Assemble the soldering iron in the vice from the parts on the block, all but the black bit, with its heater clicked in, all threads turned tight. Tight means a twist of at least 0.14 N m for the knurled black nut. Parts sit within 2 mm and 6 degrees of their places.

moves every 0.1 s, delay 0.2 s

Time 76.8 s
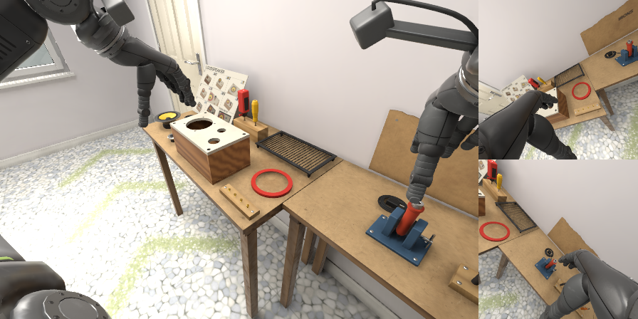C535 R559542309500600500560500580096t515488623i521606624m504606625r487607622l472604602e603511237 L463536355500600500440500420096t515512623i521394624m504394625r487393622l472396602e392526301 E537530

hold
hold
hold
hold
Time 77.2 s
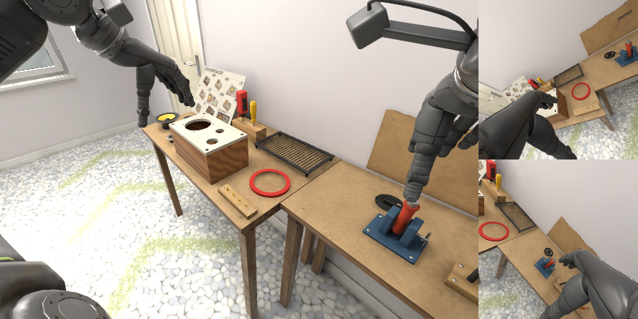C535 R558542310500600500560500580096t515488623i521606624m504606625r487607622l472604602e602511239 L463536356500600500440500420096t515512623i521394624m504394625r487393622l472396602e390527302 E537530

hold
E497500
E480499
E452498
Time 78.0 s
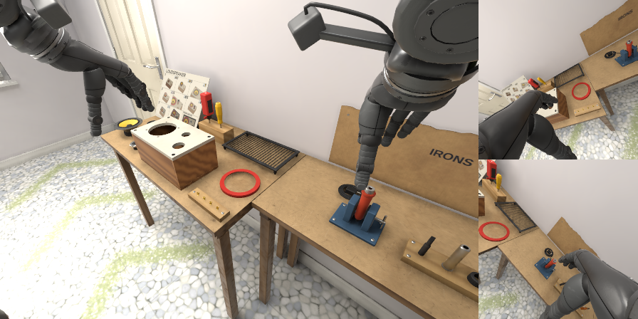C535 R545542317500600500547500588096t515488623i521606624m504606625r487607622l472604602e599510253 L444536349500600500453500412096t515512623i521394624m504394625r487393622l472396602e381527285 E528530

E349495
E361495
E384496
E417497
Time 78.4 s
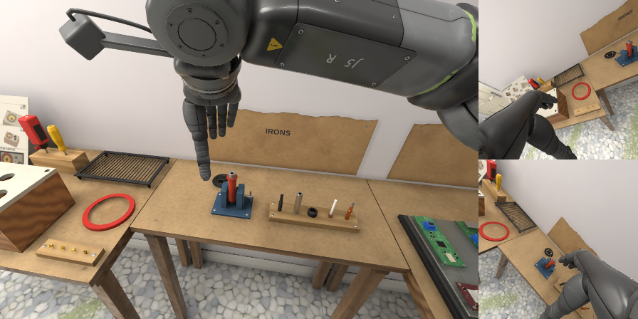C535 R488542327500600500490500599096t515488623i521606624m504606625r487607622l472604602e569511303 L387536296500600500510500401096t515512623i521394624m504394625r487393622l472396602e370527207 E494529

hold
hold
hold
hold
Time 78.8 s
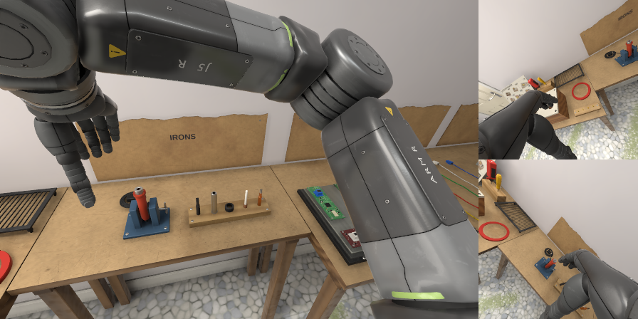C533 R449543312500600500450500586096t515488623i521606624m504606625r487607622l472604602e532511324 L369537243500600500550500413096t515512623i521394624m504394625r487393622l472396602e390527155 E470528

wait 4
Ri501500500r500495501
Rm501500500r500472499l501485506
Ri502500500m502500500r501440477l505454502
Rr502441452l507437478
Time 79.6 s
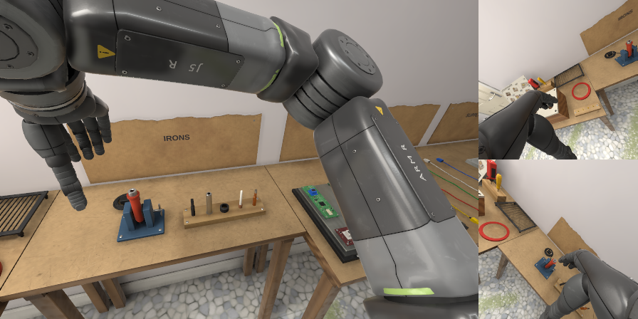C533 R448543312500600500449500586096t515488623i521606624m504606625r487606622l472604602e531511325 L369537241500600500551500414096t515512623i521394624m504394625r487393622l472396602e391527154 E469528

Rr505466447l506452454
Rr503492467l504481457
Rr500499492
Rr500500498l501500495
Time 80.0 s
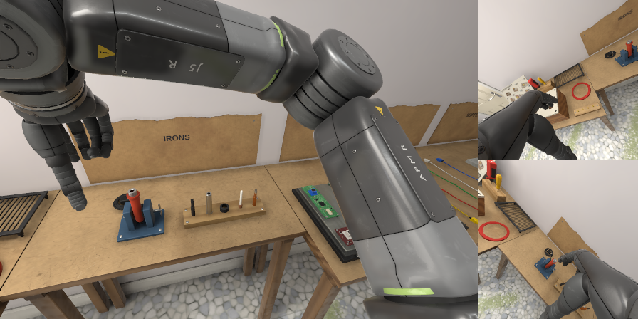C533 R448543312500600500449500586096t515488623i523605624m506606625r490542588l476547595e531511325 L369537241500600500551500414096t515512623i521394624m504394625r487393622l472396602e391527154 E469528

Rr499500498l501500498
R501500499499500500500
R500502497497500501500
R499505494494499501500e500502501
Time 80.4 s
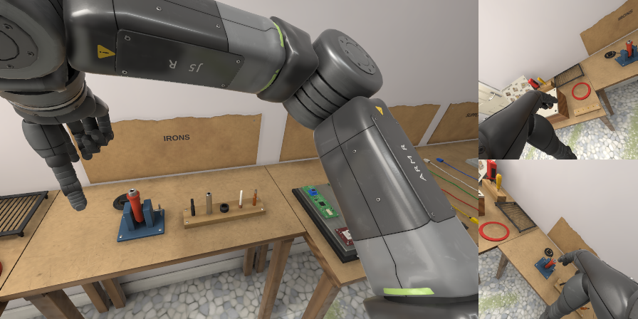C533 R448543312500600500449500586096t515488623i523606624m506606625r490540567l479538561e531511325 L369537241500600500551500414096t515512623i521394624m504394625r487393622l472396602e391527154 E469528

R499507491491499501500e501503502
R499508488488500502500e502504503
R499508484484500502500e502504503
R498509480481500503500e503505504
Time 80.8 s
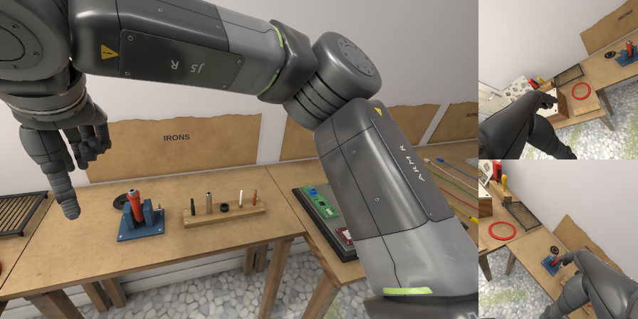C533 R447545308499600491448508585096t515488623i523606624m506606625r490540567l479539560e531512325 L369536241500600500551500414096t515512623i521394624m504394625r487393622l472396602e391527154 E469528

R498508477478500503500e504507505
R498507474475501503500e503508505
R498504472473503503500e504508505
R497499470470504504500e504510506
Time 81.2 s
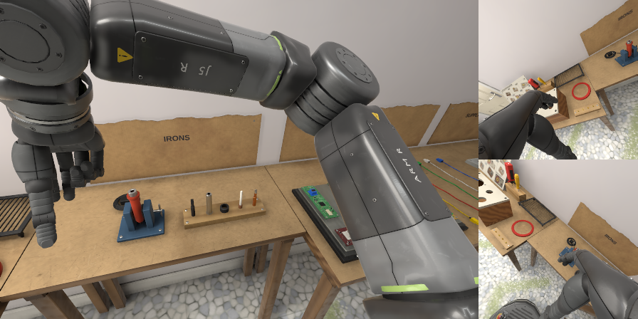C533 R446549298496593463447529580096t515488623i523606624m506606625r490540567l479539560e532514327 L369537241500600500551500414096t515512623i521394624m504394625r487393622l472396602e391527154 E469528

R497494469467505504500e507511507
R496488469464507503500e506512507
R496481471461509502500e506513507
R494474475458511501500e508513507
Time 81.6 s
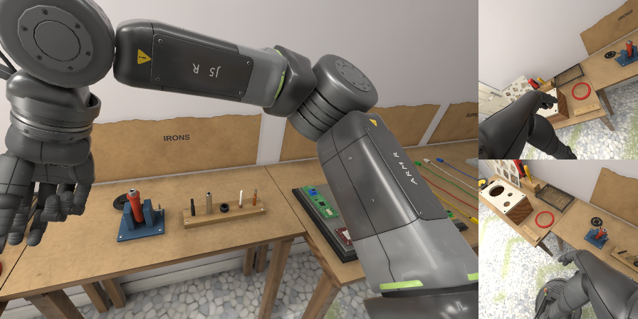C533 R444547284488568428450559564096t515488623i523606624m506606625r490540566l479539560e535518330 L369537241500600500551500414096t515512623i521394624m504394625r487393622l472396602e391527154 E469528

R493468482456512500500e508514507
R491462490454514499500e508515507
R489458499452516497500e509516507
R487456511450518495500e511517507
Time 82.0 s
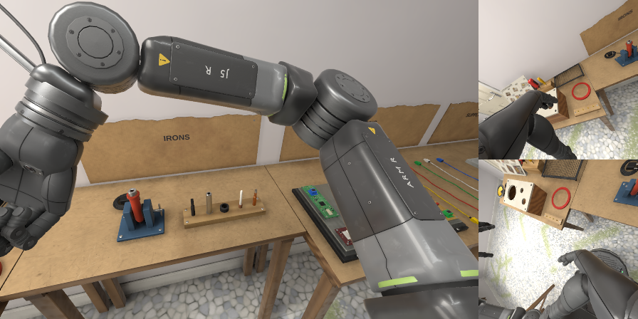C533 R440534274474517405457586527096t515488623i523606624m506606625r490540566l479539560e538523332 L369537241500600500551500414096t515512623i521394624m504394625r487393622l472396602e391527154 E469528

R486456524449519493500e510519508
R485459537448519492500e512519507
R485466549447520490500e512518506
R485476560446520488500e512517505
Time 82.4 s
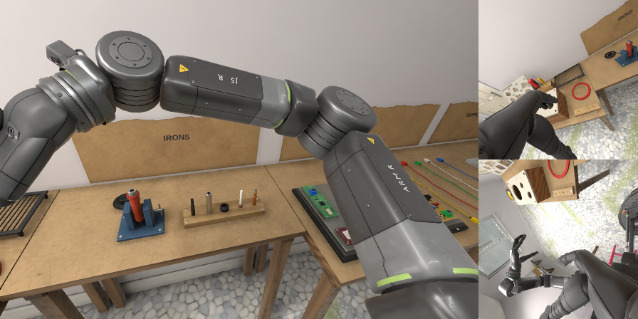C533 R434517278453464419464591481096t515488623i523606624m506606625r490540566l479539560e542530335 L369536241500600500551500414096t515512623i521394624m504394625r487393622l472396602e391527154 E469528

R487487568446519486500e511516504
R489498574445519485500e513515503
R493514578445520484500e513517503
R498526580445520483500
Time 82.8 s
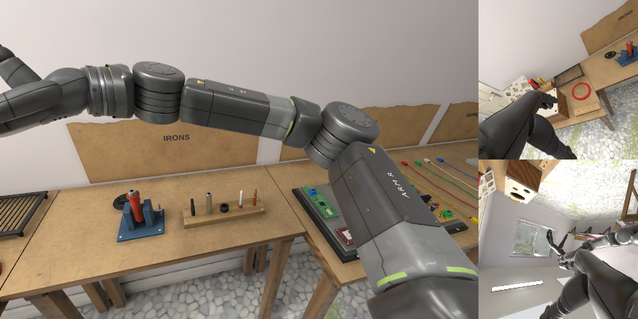C533 R426505308426434486464556425096t515488623i523606624m506606625r490540566l479539560e547536337 L369537241500600500551500414096t515512623i521394624m504394625r487393622l472396602e391528154 E469528

R505538582445520482500
R514546583445522482500
R526554583445525482500e522510500
R538556576447526482500e523509499
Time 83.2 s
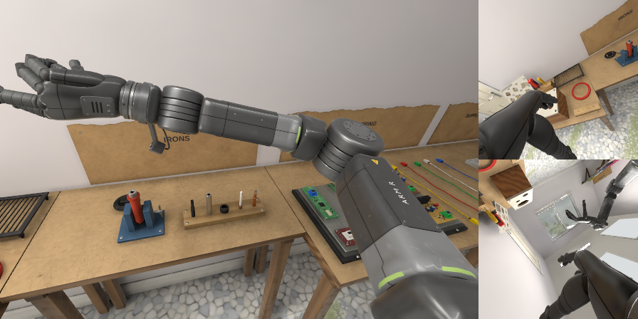C533 R425519344419471550447501415096t515488623i523606624m506606625r490540566l479539560e553543338 L369537241500600500551500414096t515512623i521394624m504394625r487393622l472396602e391528154 E469528

R549554568450526484500e526505497
R557545557455526486500e525502496
R563541547459526488500e526501495
R564535536463524489500
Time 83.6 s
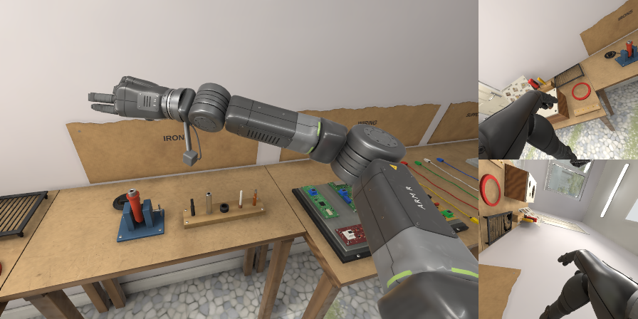C533 R442544375443536574418467453096t515488623i523606624m506606625r490540566l479539560e562546337 L369537241500600500551500414096t515512623i521394624m504394625r487393622l472396602e391528153 E469528

R564528528466523491500
R563523520468522492500
R560519512471520493500
R555515505474518494500
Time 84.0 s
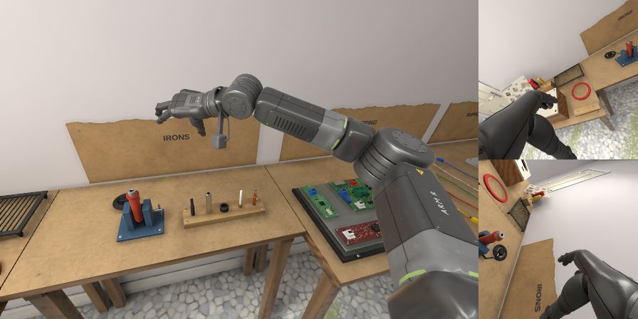C533 R468559388474578557405468502096t515488623i523606624m506606625r490540566l479539560e573546335 L369536241500600500551500414096t515512623i521394624m504394625r487393622l472396602e391528153 E469528

R550513501476516495500
R544510498479514496500
R540508496481513496500
R534505494484511497500
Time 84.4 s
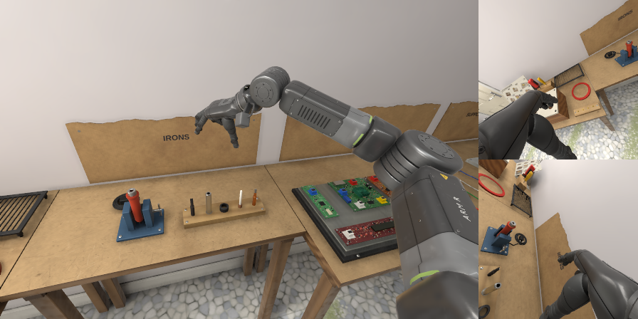C533 R488566390490594532407480532096t515488623i523606624m506606625r490540566l479539560e581545332 L369536241500600500551500414096t515512623i521394624m504394625r487393622l472396602e391528153 E469528

R528503494486509497500
R522502494489506498500
R517501495491505498500
R512501496494504499500
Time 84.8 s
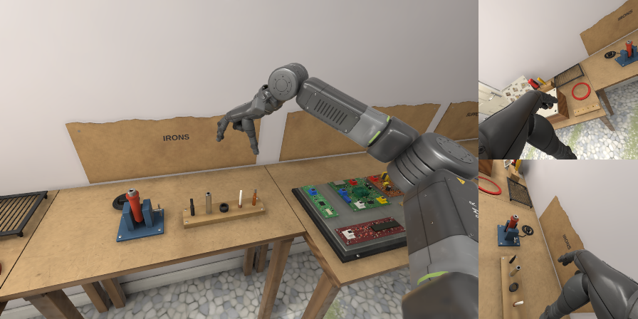C533 R503569387498600510413493550096t515488623i523606624m506606625r490540566l479539560e587545329 L369536241500600500551500414096t515512623i521394624m504394625r487393622l472396602e391528153 E469528

R506500498
hold
R501499500
hold
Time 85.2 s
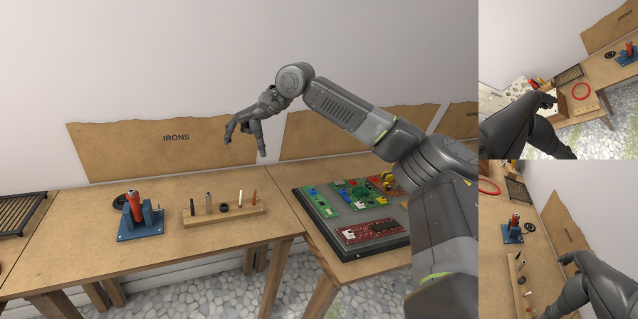C533 R508570385500600500416499555096t515488623i523606624m506606625r490540566l479539560e588545328 L369536241500600500551500414096t515512623i521394624m504394625r487393622l472396602e391528153 E469528

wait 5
R501504499t500503501i500494501m500497500
R501511499t500509501i500488501m500491500
R501524500t500512501i501486501m500488500
R500535500t500512500i501488500m500488500
R500543500t500511500i500489500m500488500
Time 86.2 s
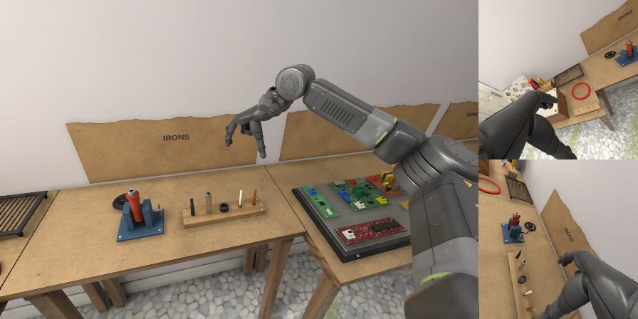C533 R509571385500600501416500555096t515489623i523602625m506605625r490540566l479539560e589546328 L369536241500600500551500414096t515512623i521394624m504394625r487393622l472396602e391528153 E469528

R501546500t500512500i500489500m500488500
R501545499t500514500i500488500m500488500
R501540499t500512500i500488500m500488500e502509499
R500529499t500511500i500489500m500488500
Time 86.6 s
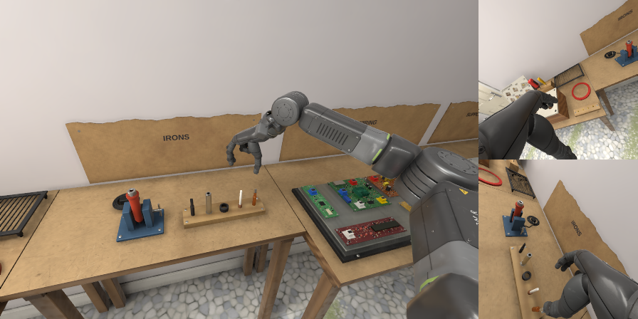C533 R509588385500600500416500555064t515506624i524584626m506587625r490540566l479539560e591552327 L369536241500600500551500414096t515512623i521394624m504394625r487393622l472396602e391528153 E469528

R500518500500500500500t500510500i500494500m501490500
R500508500t500502500i500497500m501495500
Rt500503500m500497500
Ri500498500l500500499
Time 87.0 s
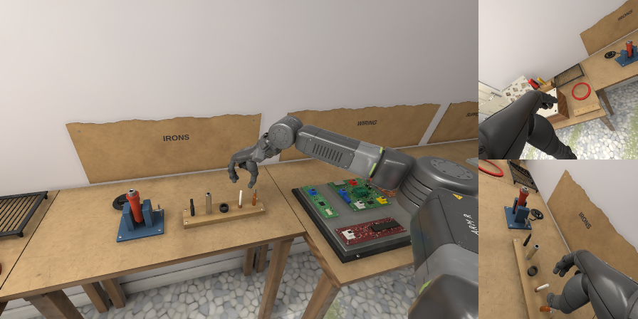C533 R509601385500600500416500555036t515521624i524570626m506572625r490540566l479539560e592555327 L369536241500600500551500414096t515512623i521394624m504394625r487393622l472396602e391528153 E469528

Rt500508499i499495499m500496499r500501498l500501498
Rt500501500i500499500m500499500r500500499l500500499
Rt500501500i500501500
R501500500t500501500i500499500m500498500r500500501l500500501
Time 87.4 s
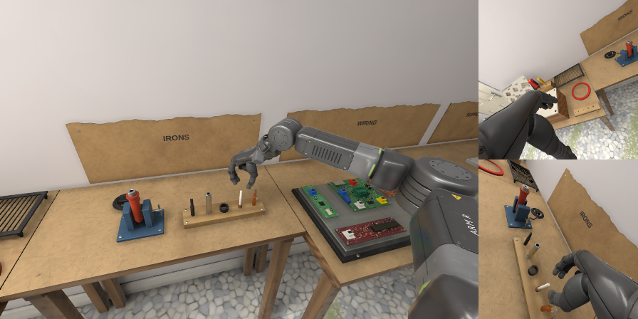C533 R509602385500600500416500555029t515524624i524568625m506569625r490540566l479539559e592555327 L369536241500600500551500414096t515512623i521394624m504394625r487393622l472396602e391528153 E469528

R501505500t500503500m500498500
R500512500t501512497i499493498m500494498r500501498l500500499
R500525500t500501500i500499500m500499500r501500500l501500500
R500535500t501508498i500496499m500496499r500500499l501500499
R500541500500498500500t499496501i501502501m500501501r500500501l500500501
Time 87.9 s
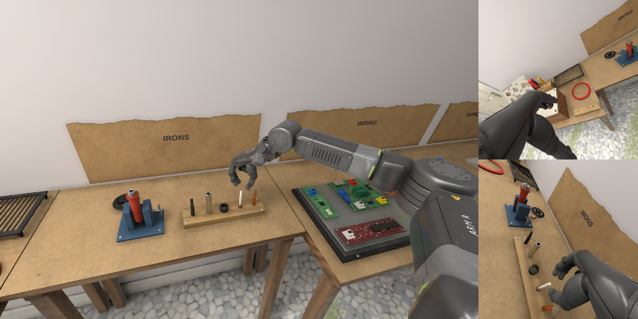C533 R509604385500600500416500555021t515529624i523565625m506566625r490540566l478539559e592556327 L369536241500600500551500414096t515512623i521394624m504394625r487393622l472396602e391528153 E469528

R499539500500497500500t500503500i500499500m500498500l500500499
R500530500t499495502i500503501m500502501r500500501l500500501
R500519499500498500500
R501508500
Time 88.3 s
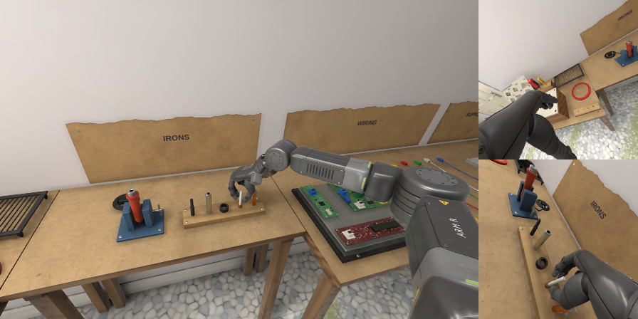C533 R508620385500600500415500553017t515532623i523564625m506564625r490540565l479539559e591561327 L369536241500600500551500414096t515512623i521394624m504394625r487393622l472396602e391528153 E469528

hold
hold
hold
R500500499501502500500t500507500i500495500m500495500
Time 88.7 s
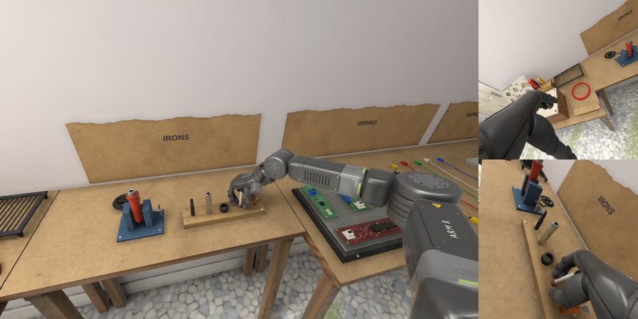C533 R508625385500600500414500551022t515529625i523566625m506565625r490540566l479539560e590563327 L369536241500600500551500414096t515512623i521394624m504394625r487393622l472396602e391528153 E469528

R500501499501504501500e501496500
R500501499t500507500i500495500m500495500
Rt500507499i500495500m500495500
Rt500506499i500495500m500495500
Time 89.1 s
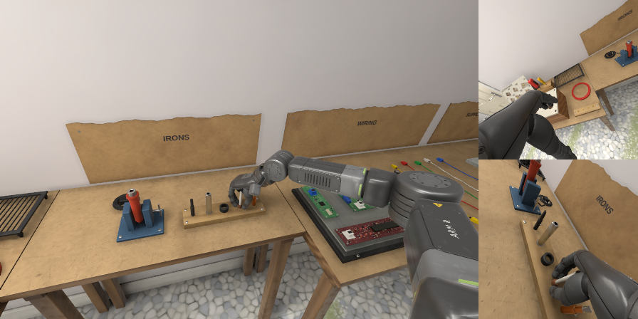C533 R508626385500600501416499554013t515533625i523561625m506561625r490540566l479539560e591563327 L369536241500600500551500414096t515512623i521394624m504394625r487393622l472396602e391528154 E469528

Rt500501500i500495500m500499500
Rt500503499i500499499m500498499
R500500500t501508498i500498499m500496498r500500499l500500499
R501494500t501511496i499497498m500495497r500500497l501500497
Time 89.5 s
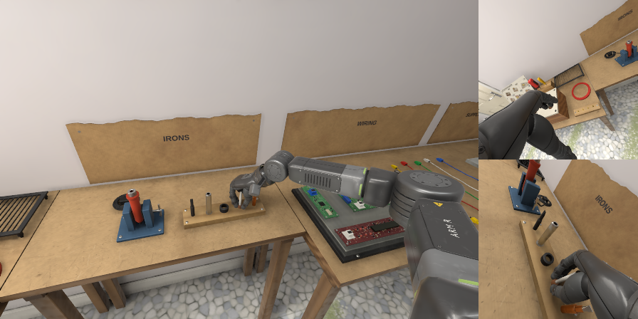C533 R508626385499600501416499554008t515535625i524557626m506559626r490540566l479539560e591562327 L369537241500600500551500414096t515512623i521394624m504394625r487393622l472396602e391528154 E469528

R500486500t501510497m500495498
R500474500r500500497
R500465499r500500497l501500497
R500454500
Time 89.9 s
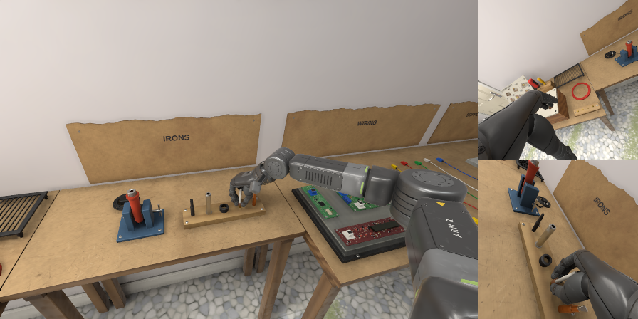C533 R508622384499600501416499554006t515537624i524558625m507559625r490540563l479539557e591562327 L369537241500600500551500414096t515512623i521394624m504394625r487393622l472396602e391528153 E469528

R499448499r500500497
R494446498r500500497l500500498
R487447496e491482506
R475453493
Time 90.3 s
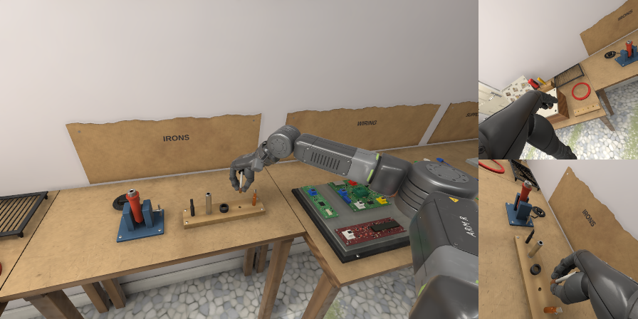C533 R508607384499600501416499554006t515537624i524558625m507559626r490540561l480539555e592557326 L369537241500600500551500414096t515512623i521394624m504394625r487393622l472396602e391528153 E469528

R466461490r499501498l500501499
R457473488
R451482486
R448491485r500501499l500501499
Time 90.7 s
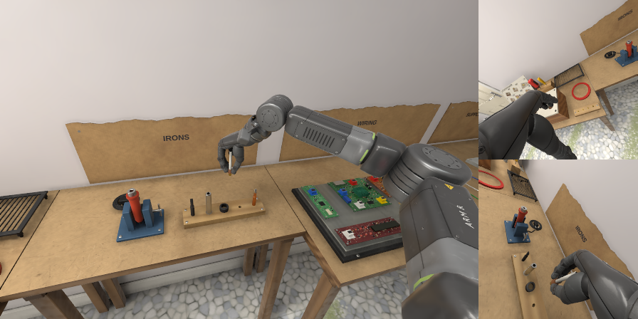C533 R497586381499600501416499554006t515537624i524558625m507559626r490540558l479540553e587551330 L369536241500600500551500414096t515512623i521394624m504394625r487393622l472396602e391528153 E469528

R449496485e462493512
R448499485e460491510
R448499485r500502499e456493509
R449499485e454495507
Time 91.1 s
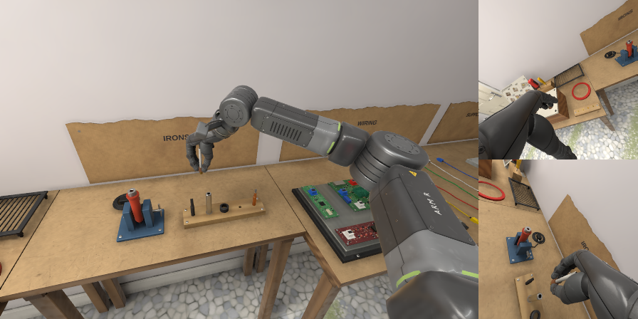C533 R479583376500600501416499554006t515537624i524558625m507559626r490541557l478541552e572548335 L369536241500600500551500414096t515512623i521394624m504394625r487393622l472396602e391528153 E469528

R448499485
R448499485
R449500485
R452503485
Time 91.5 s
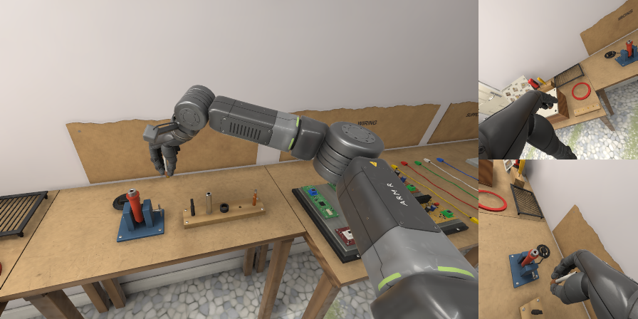C533 R457583370500600501416500554006t515537624i524558625m507559626r490543556l478541551e553545338 L369537241500600500551500414096t515512623i521394624m504394625r487393622l472396602e391528153 E469528

R458508487
R473512492e472502496
R487513496
R498507499
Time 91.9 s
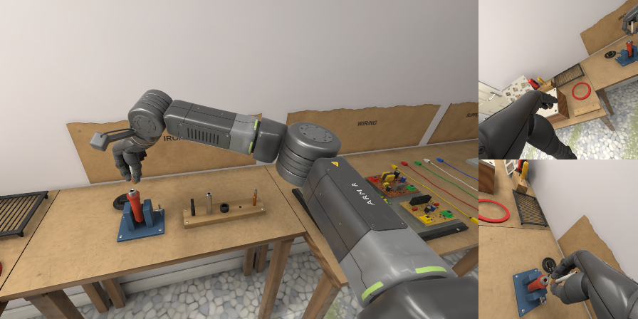C533 R437584364500600500416500554006t515537624i524558625m507559626r490543556l478541551e535546337 L369537241500600500551500414096t515512623i521394624m504394625r487393622l472396602e391528153 E469528

hold
hold
hold
hold
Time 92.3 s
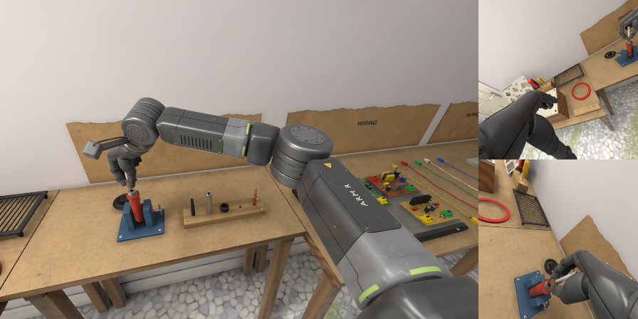C533 R433588363500600501416499554006t515537624i524558625m507559626r490543556l478541551e532547336 L369536241500600500551500414096t515512623i521394624m504394625r487393622l472396602e391527153 E469528

R501499500
R501499500501500500500t500509497m499494497l500501499
R502500500502500500500
R502500499503500501500
R503501500
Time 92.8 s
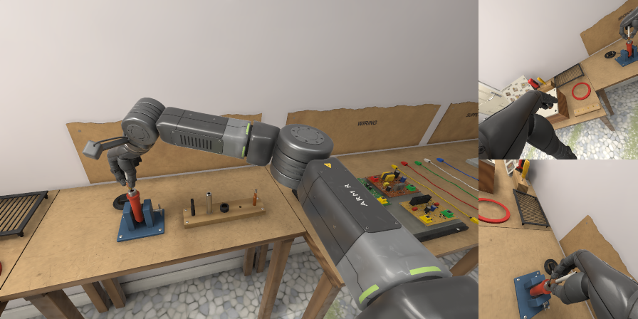C533 R433588363500600501416499554006t515537624i524558625m507559626r490543556l478541551e532547336 L369537241500600500551500414096t515512623i521394624m504394625r487393622l472396602e391527153 E469528

R502502500
R502503500
R501504500
R501505500
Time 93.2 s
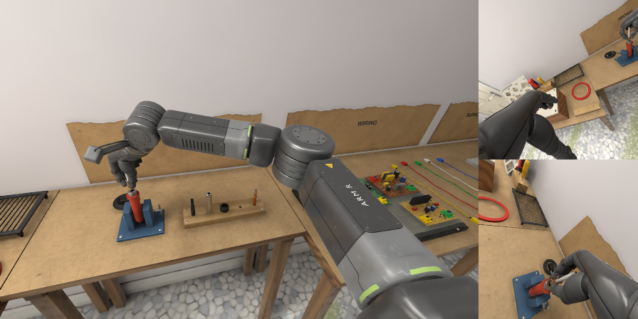C533 R433589363499600504416497554006t515537624i523558625m506558625r490543556l478542551e533547337 L369536241500600500551500414096t515512623i521394624m504394625r487393622l472396602e391527153 E469528

R502505500
R502505499
R501497500
hold
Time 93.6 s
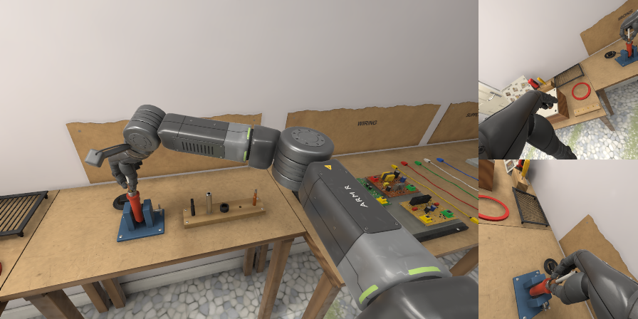C533 R433591363499600504416497554006t515537624i523558625m506558625r490543556l478542551e533548337 L369536241500600500551500414096t515512623i521394624m504394625r487393622l472396602e391527154 E469528

hold
hold
hold
hold
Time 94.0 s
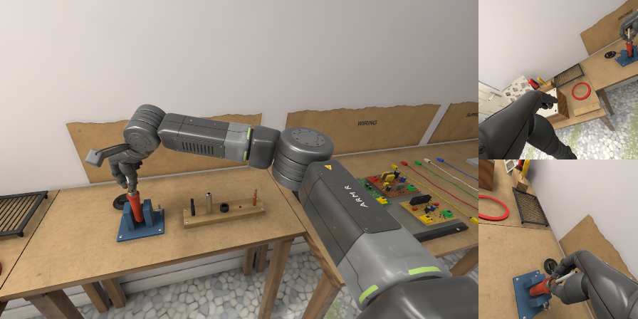C533 R433591363499600504416497554006t515537624i523558625m506558625r490543556l478542551e533548337 L369536241500600500551500414096t515512623i521394624m504394625r487393622l472396602e391527153 E469528

hold
R502497499
R502496500t499509497m500495498
R502497500499500502500
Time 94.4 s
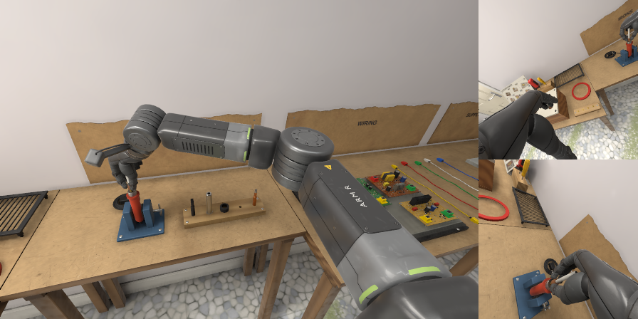C533 R433591363499600504416497554006t515537624i523558625m506558625r490543556l478542551e533548337 L369536241500600500551500414096t515512623i521394624m504394625r487393622l472396602e391527153 E469528

R502499500
R502500500499501502500
R501501500
R501503499
